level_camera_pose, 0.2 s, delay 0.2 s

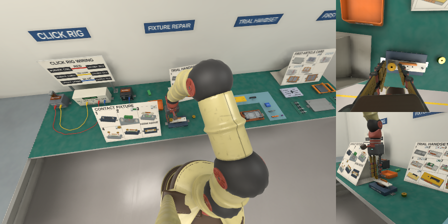R 28 860 434, 0 100 0, 96 0 28, 36. Base. Camera 939, 0 87 50, 100 0 0
R507715358500600500596500528036 B500500500

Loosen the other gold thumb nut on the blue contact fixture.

R507715359500600500585500447018
